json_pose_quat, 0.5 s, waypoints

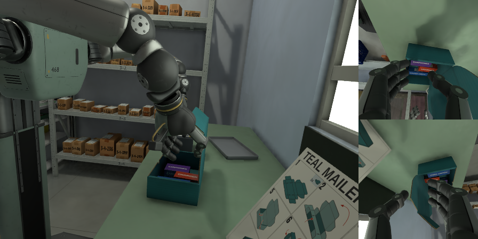R 629 -218 1016, 21 52 -83, -96 26 -8, 41, tips 0 -30 145, 23 28 147, 0 28 147, -23 28 146. L 539 161 941, 7 -52 -85, 99 11 1, 40, tips 0 30 145, 23 -27 146, 0 -28 147, -23 -27 147. Base. Camera 695 -742 1218, -16 96 -23, 98 18 7
{"right": {"position": [0.629, -0.218, 1.016], "rotation": [0.254, -0.590, 0.753, 0.147], "gripper": 0.041, "thumb": [0.000, -0.030, 0.145], "index": [0.023, 0.028, 0.147], "middle": [0.000, 0.028, 0.147], "ring": [-0.023, 0.028, 0.146]}, "left": {"position": [0.539, 0.161, 0.941], "rotation": [0.208, 0.641, 0.717, -0.179], "gripper": 0.040, "thumb": [0.000, 0.030, 0.145], "index": [0.023, -0.027, 0.146], "middle": [0.000, -0.028, 0.147], "ring": [-0.023, -0.027, 0.147]}, "base": [0.000, 0.000, 0.000]}

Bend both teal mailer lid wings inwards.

{"right": {"position": [0.668, -0.211, 1.014], "rotation": [0.251, -0.572, 0.755, 0.202], "gripper": 0.042, "thumb": [0.000, -0.031, 0.145], "index": [0.023, 0.029, 0.146], "ring": [-0.023, 0.029, 0.146]}, "left": {"position": [0.611, 0.218, 0.988], "rotation": [0.247, 0.581, 0.753, -0.189], "gripper": 0.041, "thumb": [0.000, 0.031, 0.145], "index": [0.023, -0.028, 0.146], "middle": [0.000, -0.028, 0.146], "ring": [-0.023, -0.028, 0.146]}}
